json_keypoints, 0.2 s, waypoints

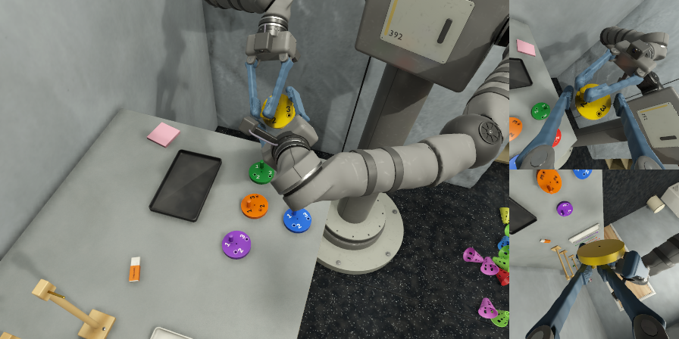R 546 -144 336, 73 42 -53, -29 90 32, 10. L 520 -128 327, -66 -68 -32, -67 36 65, 84. Camera 982 185 873, -46 -37 -80, -62 78 -1
{"right": {"points": [457.8, -194.4, 400.3, 550.3, -157.6, 331.6, 541.6, -130.3, 341.1]}, "left": {"points": [599.4, -46.5, 365.0, 484.7, -109.3, 361.0, 554.9, -146.6, 293.4]}}

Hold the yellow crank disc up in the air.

{"right": {"points": [457.9, -194.5, 400.6, 548.9, -153.2, 333.4, 543.1, -134.9, 339.9]}, "left": {"points": [595.7, -49.0, 349.9, 481.3, -111.8, 359.5, 543.4, -149.6, 284.6]}}
